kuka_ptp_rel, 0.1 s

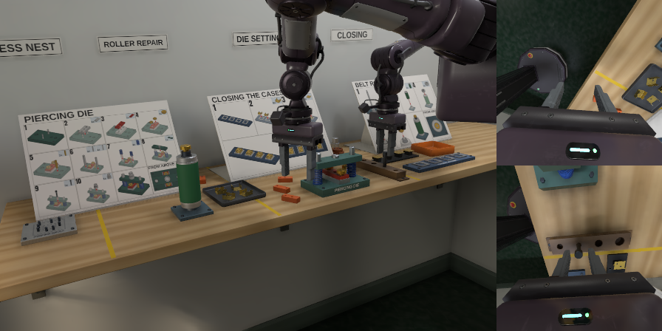R joints 111 64 -128 135 -70 -7 97, 319 -242 76, 0 0 -100, 86 -50 0, 34. L joints 114 48 -123 121 -70 7 64, 404 200 119, 0 0 -100, 100 -10 0, 59. Torso joints 780. Base. Camera -5 998 399, 55 -79 -28, -83 -55 -5

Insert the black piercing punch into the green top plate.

R: GRIP(0.2)
